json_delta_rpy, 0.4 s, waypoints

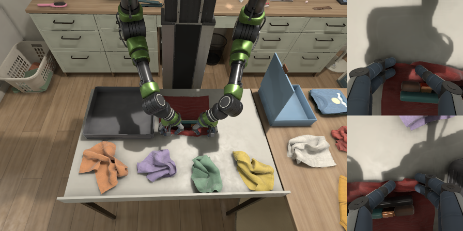R 313 -83 18, 0 0 -100, -7 -100 0, 36, tips 0 -27 145, 12 26 147, -12 25 146. L 319 79 18, -1 0 -100, 1 -100 0, 36, tips 0 27 145, 12 -26 147, -12 -26 147. Base. Camera 780 -111 868, -55 4 -83, 3 100 3

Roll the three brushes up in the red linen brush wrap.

{"right": {"position": {"x": 14.8, "y": 0.2, "z": -1.3}, "rotation": {"roll": 0.4, "pitch": 0.0, "yaw": 1.7}, "grip": 0.29, "thumb": {"thumb_x": 0.0, "thumb_y": -0.1, "thumb_z": -0.3}, "index": {"index_x": 0.0, "index_y": -0.2, "index_z": 0.1}, "middle": {"middle_x": 0.0, "middle_y": 2.0, "middle_z": 1.0}}, "left": {"position": {"x": 15.0, "y": -0.3, "z": -1.3}, "rotation": {"roll": -0.1, "pitch": -0.1, "yaw": -0.1}, "thumb": {"thumb_x": 0.0, "thumb_y": 0.3, "thumb_z": 0.1}, "index": {"index_x": 0.0, "index_y": -0.1, "index_z": 0.0}, "middle": {"middle_x": 0.0, "middle_y": -2.0, "middle_z": 1.0}}, "base": {"forward": -0.1, "left": 0.0, "turn_left": 0.0}}
